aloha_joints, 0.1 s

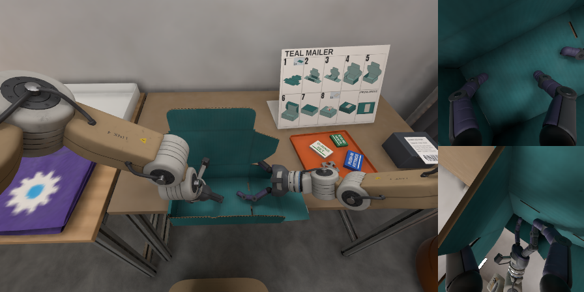R joints 63 35 -122 79 22 17 -58, 437 -83 39, 32 87 -38, -85 8 -53, 81, tips 0 -49 146, 0 49 147. L joints 88 -1 -125 94 -47 -29 -112, 399 36 18, 38 -17 -91, -41 -91 0, 82, tips 0 49 146, 0 -49 146. Torso joints 534. Base. Head -1 49. Camera 94 -3 600, 65 -1 -76, -2 -100 0
[1.530, -0.020, -2.177, 1.648, -0.814, -0.506, -1.958, 0.65, 0.000, 0.049, 0.146, 0.000, -0.049, 0.146, 1.105, 0.618, -2.131, 1.385, 0.386, 0.302, -1.017, 0.65, 0.000, -0.049, 0.146, 0.000, 0.049, 0.147, 0.534, 0.000, 0.000, 0.000, -0.022, 0.861]

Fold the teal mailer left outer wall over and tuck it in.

[1.515, -0.024, -2.186, 1.628, -0.802, -0.502, -1.971, 0.65, 0.000, 0.049, 0.146, 0.000, -0.049, 0.147, 1.121, 0.628, -2.143, 1.419, 0.370, 0.267, -1.040, 0.84, 0.000, -0.052, 0.146, 0.000, 0.070, 0.143, 0.533, 0.000, 0.000, 0.000, -0.022, 0.861]
